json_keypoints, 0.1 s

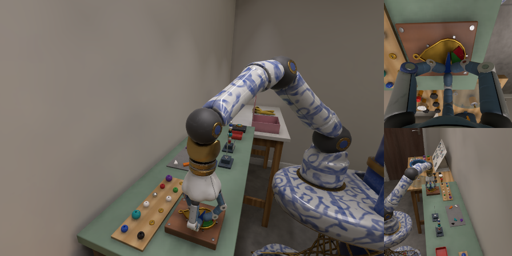R 462 363 39, 1 -1 -100, -79 62 -1, 12, tips 0 -14 132, 13 7 133, -11 6 132. Base. Camera 397 710 405, 24 -92 -32, -97 -25 1
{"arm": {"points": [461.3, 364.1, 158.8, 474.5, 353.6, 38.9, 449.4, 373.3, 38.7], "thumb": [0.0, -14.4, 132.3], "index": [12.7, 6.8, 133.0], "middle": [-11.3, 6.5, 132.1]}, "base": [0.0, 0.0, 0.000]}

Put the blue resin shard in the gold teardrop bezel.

{"arm": {"points": [459.3, 365.0, 156.5, 467.8, 358.2, 36.6, 452.0, 370.5, 36.4], "thumb": [0.0, -12.0, 130.7], "index": [10.3, 4.0, 130.8], "middle": [-9.9, 5.9, 131.3]}, "base": [0.1, 0.1, 0.000]}
